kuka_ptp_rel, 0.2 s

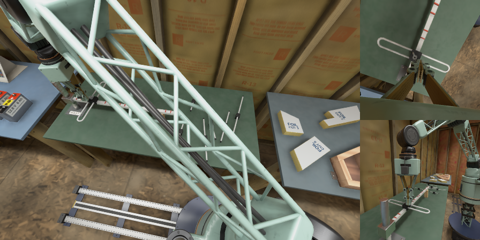R joints -61 56 70 0 55 -44, 505 843 167, 0 -1 -100, -97 -26 0, 0. Torso joints 163. Base. Camera 48 223 799, 54 10 -84, 18 -98 0

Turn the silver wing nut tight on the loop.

PTP_REL {A1 0.54, A2 1.59, A3 -3.74, A4 -0.01, A5 2.16, A6 -0.53}
GRIP(1.3)
